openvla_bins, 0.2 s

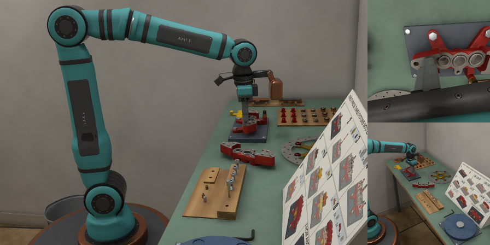R 212 -17 1323, 10 94 33, 8 -33 94, 0. Camera 505, -9 -94 -32

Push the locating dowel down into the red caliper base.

127 122 126 128 128 128 1
